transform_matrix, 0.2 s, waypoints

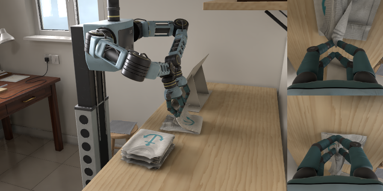R 409 -80 932, 30 0 -95, -95 -4 -30, 0, tips 19 -2 132, 19 7 133, -19 15 129, -19 -2 131. L 398 106 932, 29 0 -96, -95 -4 -29, 0, tips 18 10 129, 19 -7 131, -19 -5 132, -19 5 132. Base. Camera 676 -1345 1483, -31 89 -34, 95 33 -2
right matrix: 0.033 -0.954 0.299 0.409 -0.999 -0.035 -0.002 -0.080 0.013 -0.299 -0.954 0.932; gripper: 0.000; thumb: 0.019 -0.002 0.132; index: 0.019 0.007 0.133; middle: -0.019 0.015 0.129; ring: -0.019 -0.002 0.131
left matrix: 0.044 -0.955 0.294 0.398 -0.999 -0.045 0.003 0.106 0.010 -0.293 -0.956 0.932; gripper: 0.000; thumb: 0.018 0.010 0.129; index: 0.019 -0.007 0.131; middle: -0.019 -0.005 0.132; ring: -0.019 0.005 0.132
base: 0.000 0.000 0.000

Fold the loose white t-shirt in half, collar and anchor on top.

right matrix: 0.032 -0.931 0.364 0.392 -0.999 -0.033 0.004 -0.080 0.009 -0.364 -0.931 0.909; thumb: 0.019 0.025 0.113; index: 0.019 -0.035 0.101; middle: -0.019 -0.018 0.109; ring: -0.019 0.031 0.104
left matrix: 0.043 -0.932 0.359 0.381 -0.999 -0.046 0.001 0.107 0.015 -0.358 -0.933 0.909; thumb: 0.018 -0.012 0.116; index: 0.019 0.029 0.104; middle: -0.019 0.032 0.102; ring: -0.019 -0.032 0.102
